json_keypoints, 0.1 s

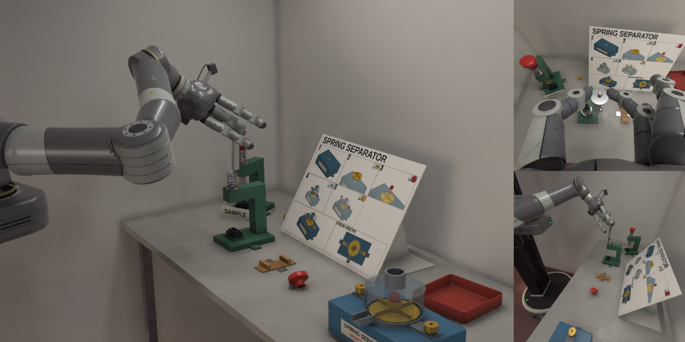R 661 -167 1149, 73 -29 -62, -34 -94 4, 24, tips 0 -24 175, 30 95 176, 0 23 178, -30 94 177. Base. Camera -627 -1369 1528, 72 64 -27, 65 -76 -3
{"arm": {"points": [574.0, -132.4, 1224.1, 668.5, -146.2, 1148.3, 653.8, -187.5, 1150.1], "thumb": [0.0, -24.4, 175.1], "index": [30.3, 95.1, 176.4], "middle": [0.0, 22.8, 177.7], "ring": [-30.3, 94.3, 176.7]}, "base": [0.0, 0.0, 0.000]}

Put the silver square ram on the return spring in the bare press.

{"arm": {"points": [576.5, -117.4, 1226.7, 670.7, -139.5, 1154.2, 660.5, -167.0, 1155.3], "thumb": [0.0, -5.0, 167.4], "index": [30.3, 95.0, 176.4], "middle": [0.0, -8.5, 163.6], "ring": [-30.3, 94.2, 176.8]}}
